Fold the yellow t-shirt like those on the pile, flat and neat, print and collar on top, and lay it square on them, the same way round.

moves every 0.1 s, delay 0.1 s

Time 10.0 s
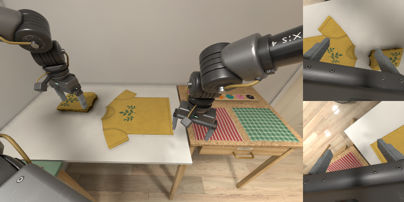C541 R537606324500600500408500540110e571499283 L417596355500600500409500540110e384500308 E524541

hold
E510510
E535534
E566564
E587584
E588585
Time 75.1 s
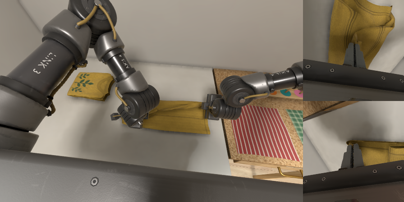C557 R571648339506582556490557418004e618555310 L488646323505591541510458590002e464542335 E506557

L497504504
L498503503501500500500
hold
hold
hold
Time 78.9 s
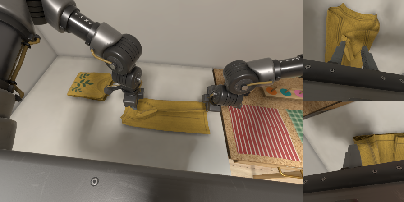C557 R570643341506588547490547412000e618548310 L482630331502599511511488599040e433526336 E506557

R499506490e497502503 L493492514495500501500
R499505489 L494494511496500500500
R498505488 L495495509497500500500
R498504488 L496496508497500500500
R499504490499500500500 L496497506498500501500
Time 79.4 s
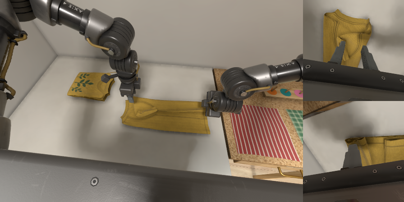C557 R569646336505588547490547412000e617550311 L479627337501600502511498599040e426524335 E506557

R499504492498500500500 L497498505
R499505493497500501500 L497498504
R499506493496500501500 L497499503
R500505495 L498499502
R500505496497500500500 L499499502
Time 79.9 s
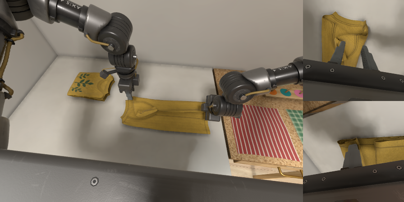C557 R568649332505590543489544411000e617551311 L477625340500600500511500599040e425524334 E506557

R500504497
R500502499498500500500
L499500500
R500500500
L500500500499500500500
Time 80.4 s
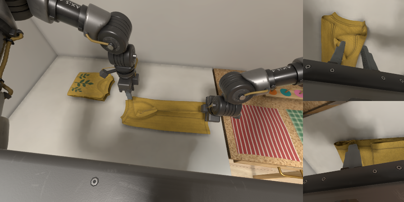C557 R568650331505591540489540409000e617552311 L477625340500600500511500599040e425524334 E506557

hold
hold
hold
hold
R499498500 L500500499501501500500
R500496500499499500500 L502500498501503500500
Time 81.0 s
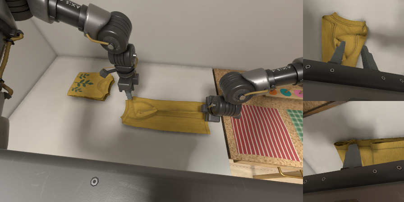C557 R569650331505592540489540409000e617552311 L477625341500600499511501599040e425524334 E506557

R500492500498497499500 L504500497501505500500
R500488500497495498500 L506500495501507500500
R499484500496493498500 L508500493501510500500
R499482500495492498500 L509500492501512500500
R500483500494491498500 L510499492502513500500
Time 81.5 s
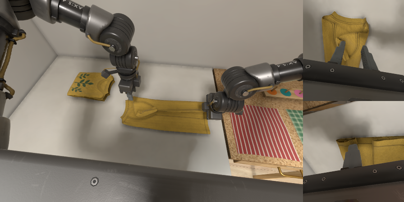C557 R568646331504593537496537407000e617548310 L479625339500600501521499598040e427523335 E506557

R501486500494491497510 L510499492502514500500e513494499
R501489500495488498507 L510500492502515501500
R500492500495484498508e507489494 L510500492502516501500
R500493501495482499500 L510500492502516501500
R500494501495482499506 L509500492502517501500
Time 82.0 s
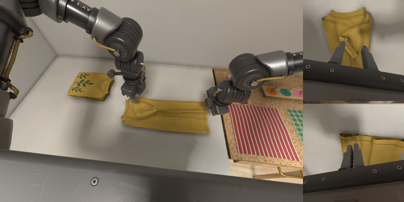C557 R568639331501596528516528405004e620541308 L484625335500600505545496589040e434521334 E506557

R500494502495482499500 L508500492502517502500
R500494502495482498510 L509500492502516502500
R499494502496482498500 L509500492502516502500
R500494502496482499504 L509500491502516502500
R500495503495482499500 L509499491502517502500
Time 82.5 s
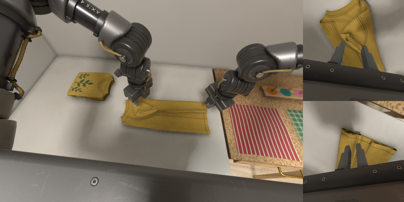C557 R568636332496598519546519413014e623538306 L489625331499600508569495572040e441520334 E506557

R500495503495482499504 L509499492502516501497
R499496504495481499500 L508500492503516501500
R499496504496482499503e494492503 L507500491502516501497e515495496
R500496504496482498500 L508500491502517502500
R500496504495482498503 L508500491502517502500
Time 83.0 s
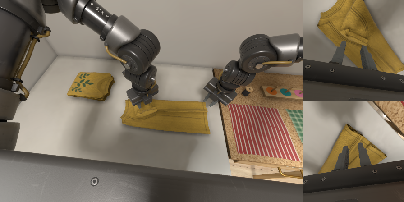C557 R568634334493599509572512432024e622535306 L493625326499599513587495549037e448519333 E506557

R500497505495482499500 L508500491502516502500
R500497505495482499504 L507500492502516501500
R500498505496482498500 L507500492502516501500
R499498505496482498503 L507500491502516502500
R499498505495482499500 L507499492503516502500
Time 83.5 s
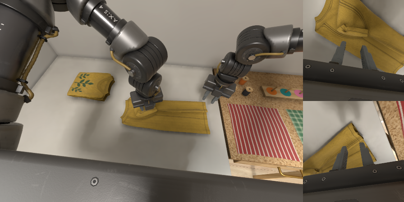C557 R568632336494600499590505457031e617533308 L497625322500599517598496522037e455518331 E506557

R499498506495483499500 L507499492502516502500
R500499506496485499500 L505500493502514501500
R499500505497488499500 L504500494501511501500
R500500503498492499500 L502500496501508501500
R500500501499495499503 L502500497
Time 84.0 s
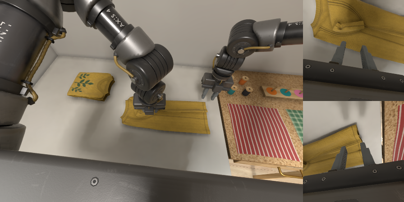C557 R568632339498600490599501483034e611531312 L500625318502598520600499496037e460517330 E506557

L501500498500502500500
R500500500500499500500
hold
hold
hold
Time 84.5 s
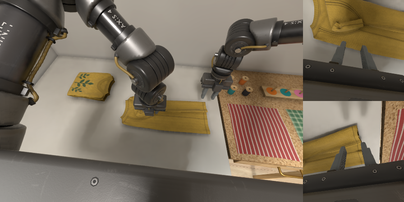C557 R568632339499599489599500488037e610531313 L500625318502598520600499492037e461517330 E506557

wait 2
R499500501 B500500499
R498500501 L501500500 B500500497
R497500501500499500500 L502500500501501500500 B500500494
R496499502 L504500500 B500500491
R495499503500499500500 L505499500500501500500 B500500488
R493500503500498500500 L505499500500501500500 B500500486
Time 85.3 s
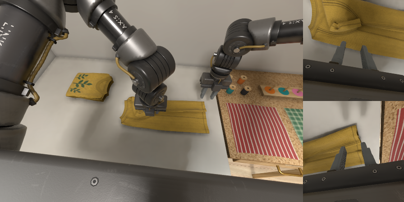C557 R567632340499599489599500489037e609531313 L501625318503598521600499491037e462517330 E506557

R491500505500498500500 L504500500500502500500 B500500483
R488500506500497500500 L503500499 B500500481
R487500507500497500500 L503500499 B500500480
R484500508500496500500e483498507 L503500500500501500500 B500500479
R482500509500496500500e482497507 L503500500 B500500478
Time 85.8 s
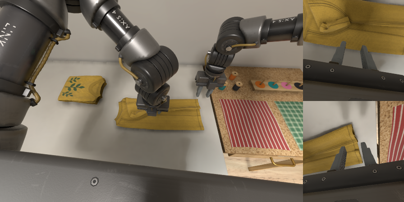C557 R562632343499599489600500493037e604532316 L503625317503598521599499489037e463518329 E506557

R481500508500496500500 B500500478
R481500508500496500500 B500500477
R480500508500495500500 L501500500 B500500477
R480500508500495500500 B500500478
R480500508500496500500 L499500500 B500500480
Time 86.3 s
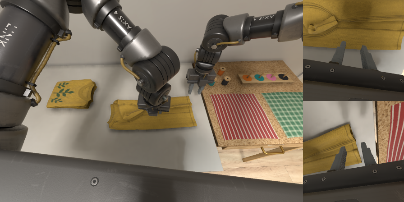C557 R552632347500599489600500501037e593532320 L504625318503598520599499488037e463518329 E506557

R479499508500496500500 L497500500 B500500482
R480499507501496500500 L497500500 B500500484
R482500506501496500500 L497500500500499500500e500497499 B500500486
R484500505500496500500 L497500500 B500500487
R487500504500497500500 L497499500500499500500 B500500490
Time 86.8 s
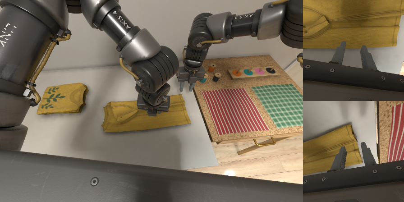C557 R543632351501599489600500508037e583532322 L503625318503598520599499489037e463517329 E506557

R489500504500498500500 L496500500500499500500 B500500494
R490500503500498500500 L495500500500498500500 B500500497
R491500502500498500500 L494500500
R493500501 L495500500500499500500
R495500501500499500500 L497500500500499500500
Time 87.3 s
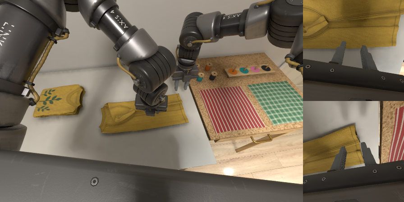C557 R537632352502599489599500513037e577533323 L501625318503598520600499491037e462517329 E506557

hold
hold
hold
L503500500
L507500500500499500500
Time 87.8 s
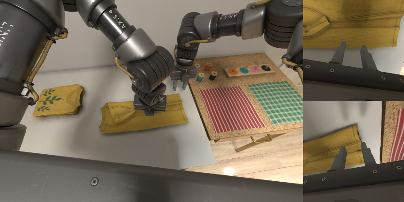C557 R536632353502599489599500514037e575533324 L500625318502598520600499492037e461517330 E506557

R499500500 L514500500
L520501500500498500500
R499501500 L527502500500497500500
R499502500 L531503500500496500500
R499503500 L533505501500496500500
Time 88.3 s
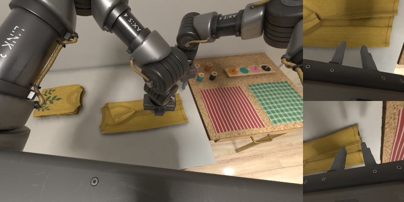C557 R535632353502599489599500514037e575533324 L510626318502598520600499496037e468518328 E506557

R500504500 L533507501500495500500
R499505501 L532508501499495500500e523519495
R499506501 L530509501499495500500e520522497
R499506500 L526511501500496500500
R499507500 L523512501500496500500
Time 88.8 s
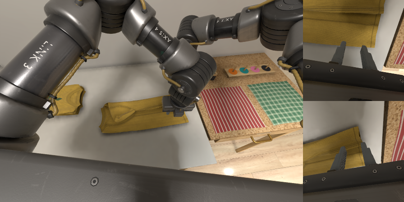C557 R535635353502599489599500514037e574535324 L526630319499598519600500504037e480526325 E506557

R500508500 L521513500500496500500
R500508500 L518513500500496500500e514520496
R500508500 L515513501500496499500e509524499
R499509500 L512513501500496499500e508524499
R499509500 L509512501500497500500e505522500
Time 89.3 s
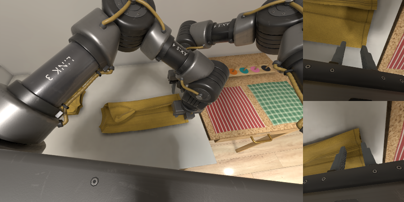C557 R535639353502599489599500514037e574538325 L535637319498598519599500511037e488535323 E506557

R500509500501499500500 L507513501500498500500e503523501
R500511500 L505514500e502526501
R500514500 L505516500e500528502
R500516500 L504517500e501527501
R500516500 L503516501e500525500
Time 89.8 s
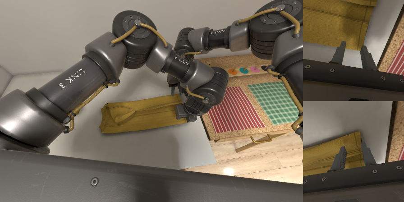C557 R535645353502599490599500514037e573542325 L539644319497598518599500514037e489548323 E506557

R500514500 L502514500e501518499
R500512499 L501512500e501516499
R500509500 L501510500e500513499
R500508500 L501508500e500512499
R500505500 L500505501e499506500
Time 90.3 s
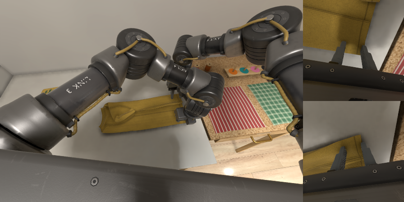C557 R535651353502599490599500514037e572547325 L540651319497598519599500514037e489558323 E506557

L500504500
R500501500
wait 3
L500501500
R500502499500500500494 L500502500500500500493
hold
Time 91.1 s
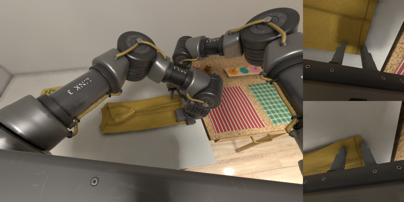C557 R535652353502599490599500514037e572548326 L540652320497598519599500514037e489559323 E506557

hold
hold
R500501500499500500496 L500501501500500500497
hold
hold
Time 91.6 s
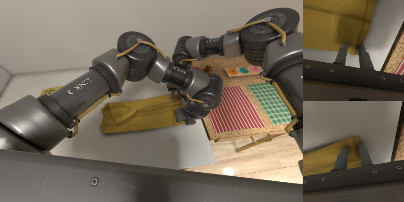C557 R534652353502599490599500514027e572548326 L540652320498598519599500514027e489559323 E506557

hold
R500502500500500500495 L500501500500500500494
hold
hold
hold
R501501500500500500495 L499502500500500500496
